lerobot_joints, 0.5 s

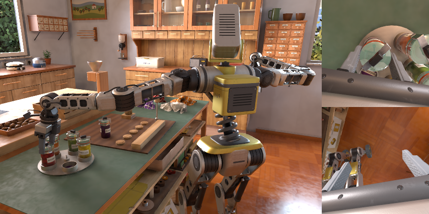R joints 9 86 10 128 -81 108 -140, 295 -359 228, 0 0 -100, 0 -100 0, 110. L joints 110 117 -101 47 80 -77 -5, 43 812 100, 9 18 -98, 90 -43 0, 57. Torso joints 406. Base. Camera -998 619 555, 92 -27 -28, -28 -96 1
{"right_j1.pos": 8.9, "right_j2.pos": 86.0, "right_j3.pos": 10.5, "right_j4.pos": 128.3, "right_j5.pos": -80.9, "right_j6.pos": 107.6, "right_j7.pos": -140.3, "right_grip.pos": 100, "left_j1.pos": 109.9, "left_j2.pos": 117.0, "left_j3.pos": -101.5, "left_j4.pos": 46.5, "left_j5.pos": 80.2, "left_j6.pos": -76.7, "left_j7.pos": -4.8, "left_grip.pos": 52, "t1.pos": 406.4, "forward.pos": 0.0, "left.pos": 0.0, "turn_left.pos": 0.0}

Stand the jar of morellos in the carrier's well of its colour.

{"right_j1.pos": 8.9, "right_j2.pos": 86.1, "right_j3.pos": 10.5, "right_j4.pos": 128.3, "right_j5.pos": -80.9, "right_j6.pos": 107.5, "right_j7.pos": -140.3, "right_grip.pos": 100, "left_j1.pos": 110.1, "left_j2.pos": 117.1, "left_j3.pos": -101.8, "left_j4.pos": 46.7, "left_j5.pos": 80.2, "left_j6.pos": -76.4, "left_j7.pos": -4.8, "left_grip.pos": 66, "t1.pos": 406.4, "forward.pos": 0.0, "left.pos": -0.1, "turn_left.pos": 0.0}
